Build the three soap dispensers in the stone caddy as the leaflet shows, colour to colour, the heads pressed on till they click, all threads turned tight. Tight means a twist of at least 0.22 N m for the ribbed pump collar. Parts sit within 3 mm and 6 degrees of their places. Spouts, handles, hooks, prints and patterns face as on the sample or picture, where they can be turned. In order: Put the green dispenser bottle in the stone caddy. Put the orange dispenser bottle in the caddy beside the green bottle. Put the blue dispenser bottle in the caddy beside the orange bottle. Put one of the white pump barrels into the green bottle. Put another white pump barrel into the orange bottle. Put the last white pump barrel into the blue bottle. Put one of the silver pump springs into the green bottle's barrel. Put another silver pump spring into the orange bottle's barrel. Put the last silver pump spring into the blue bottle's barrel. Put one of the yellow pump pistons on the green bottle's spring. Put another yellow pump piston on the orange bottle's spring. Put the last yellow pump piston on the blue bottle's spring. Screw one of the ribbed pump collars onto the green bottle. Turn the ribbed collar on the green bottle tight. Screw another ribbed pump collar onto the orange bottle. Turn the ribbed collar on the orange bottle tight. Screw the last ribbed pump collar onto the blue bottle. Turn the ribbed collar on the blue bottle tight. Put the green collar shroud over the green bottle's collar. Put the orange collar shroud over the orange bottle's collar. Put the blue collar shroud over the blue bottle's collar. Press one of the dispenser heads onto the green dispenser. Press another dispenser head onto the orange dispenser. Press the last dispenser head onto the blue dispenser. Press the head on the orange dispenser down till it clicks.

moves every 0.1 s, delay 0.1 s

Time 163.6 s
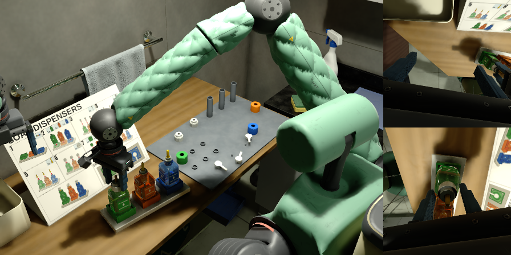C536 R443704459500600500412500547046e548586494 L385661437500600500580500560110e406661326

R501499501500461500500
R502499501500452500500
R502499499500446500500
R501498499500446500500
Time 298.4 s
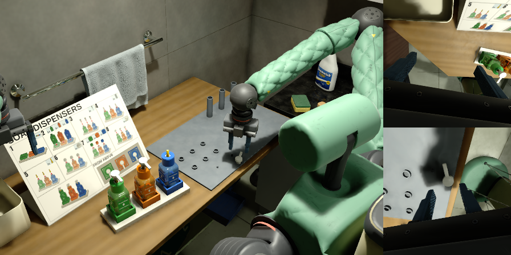C536 R540724520500600500594500466046e648628570 L385661437500600500580500561110e406661326

R502508500
hold
hold
hold
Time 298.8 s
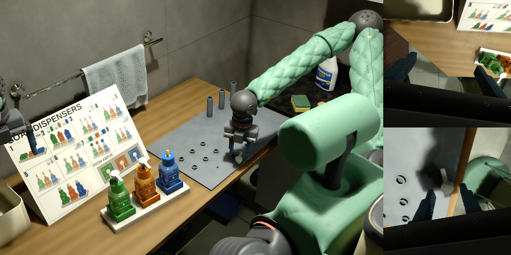C536 R540727520500600500594500466046e648629571 L385662437500600500580500560110e406661326

hold
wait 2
R500499500
hold
hold
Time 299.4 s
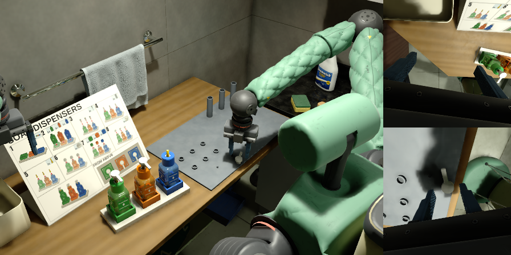C536 R540727520500600500594500466046e647629571 L385662437500600500580500560110e406661326

R501505499
R502511499
R502514499
R501512500
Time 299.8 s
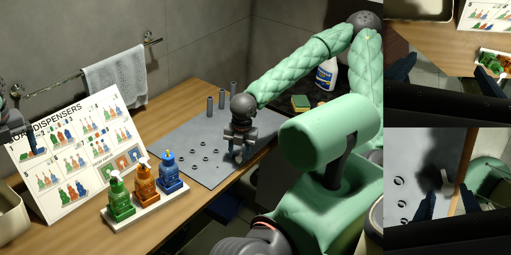C536 R540731520500600500594500466046e646631572 L385662437500600500580500561110e406661326

R501506500
hold
hold
R501499500500501500460
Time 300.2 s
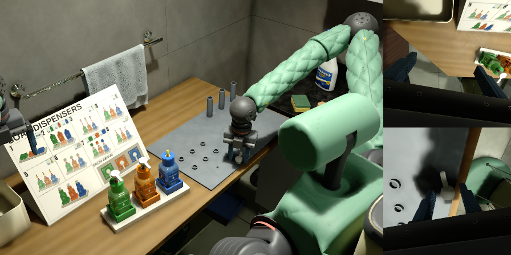C536 R540733520500600500594500466046e645632573 L385662437500600500580500560110e406661326

R501499500500501500460e494497499
R501499500500500500460e494497499
R501499499500499500460e495500500
R502499500500500500475e496502501
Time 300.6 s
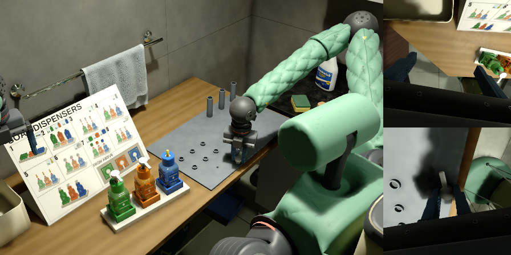C536 R540733520500600500594500466024e644631572 L385662437500600500580500561110e406662326

R502499500e496502501
R501498500e496502501
R500493499
R498485498500503500500
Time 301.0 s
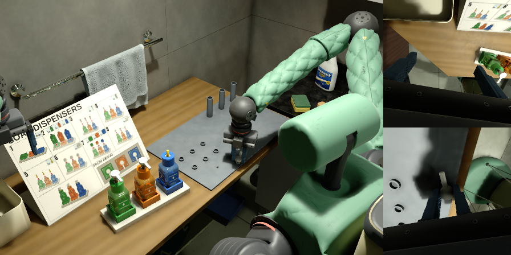C536 R540732520500600500594500466024e645630572 L385662437500600500580500560110e406662326

R490475494500512500500
R480467489500521500500e477473489
R468464482500533500500e462463483
R460464478500541500500e453459479
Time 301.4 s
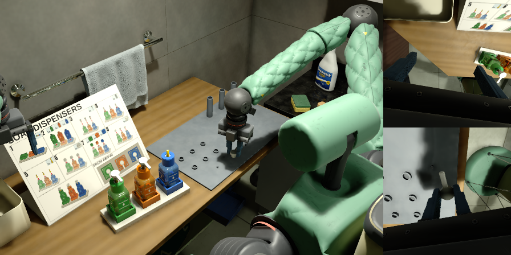C536 R531720516500600500579500438024e636619567 L385661437500600500580500561110e406662326

R456466476500545501500e450459474
R457466476500546501500e452460470
R457467476500546501500e453461465
R457467476500546501500e455462461
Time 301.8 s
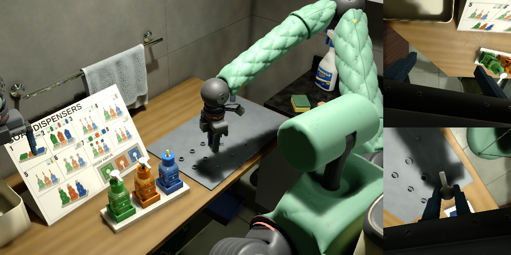C536 R511706505500600500523500403024e617600553 L385662437500600500580500560110e406661326

R456466475500547501500e455462456
R456466476500546501500e458465454
R457468477500545501500e459468452
R460471478500543501500e462473452
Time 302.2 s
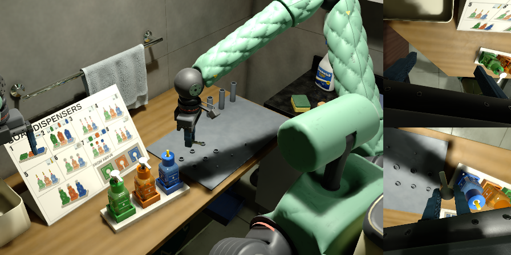C536 R491692495500600501455500411024e601584533 L385662437500600500580500560110e406661326

R466478481500536501500e466481458
R473486485500529501500e470487466
R486498492500517501500e477495482
R495504497500508500500e483501493
